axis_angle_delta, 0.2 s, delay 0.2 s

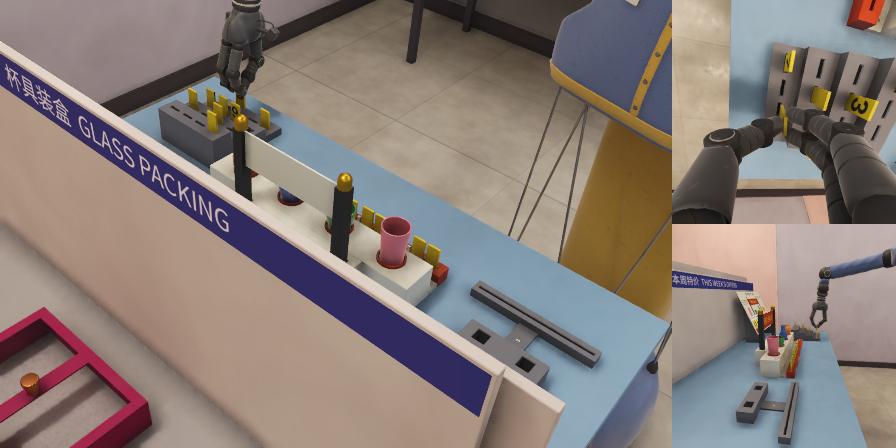R 660 -611 95, 13 5 -99, 92 36 13, 0, tips 0 -11 176, 15 11 177, -15 11 177. Base. Camera 1329 680 942, -45 -61 -65, -83 56 6

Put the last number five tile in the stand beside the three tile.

position: -0.2 4.4 4.3; rotation: -0.05 -0.01 1.00 29.8; thumb: 0.0 0.9 -0.4; index: 0.0 -0.5 -0.2; middle: 0.0 -0.5 -0.2
base: 0.0 0.0 0.0
